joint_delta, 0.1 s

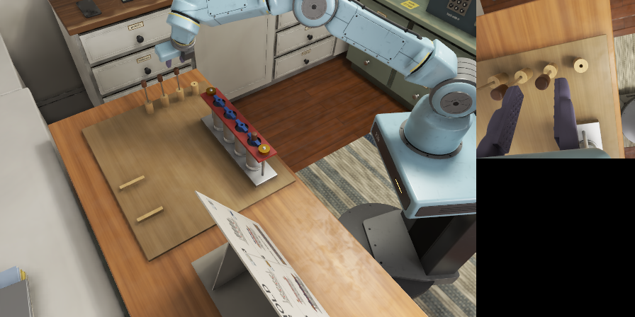R joints 25 61 19 48 -60 69 -138, 754 -294 1021, 19 -38 -90, -89 -46 1, 34. Torso joints 581. Camera 640 693 1703, -4 -64 -76, -100 7 -2

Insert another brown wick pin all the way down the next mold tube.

R499509499491500496500500
